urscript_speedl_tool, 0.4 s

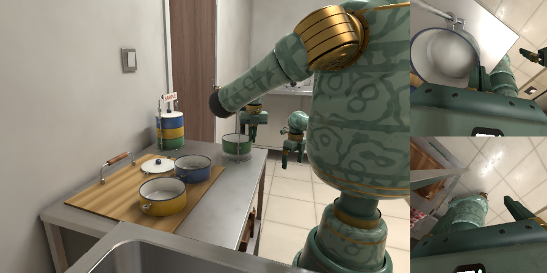R 413 479 1041, 0 100 0, 81 0 59, 110. L 200 335 969, 0 100 -1, 100 0 -4, 3. Base. Camera 1251, 0 31 95, 100 0 0

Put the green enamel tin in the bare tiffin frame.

speedl(in_tool([0.000, 0.000, 0.000, 0.00, 0.00, 0.00]), a=5) # right
rq_move(0) # right
speedl(in_tool([0.001, 0.001, 0.054, 0.00, 0.00, 0.00]), a=5) # left
rq_move(255) # left
set_base([0.000, 0.000, 0.000])
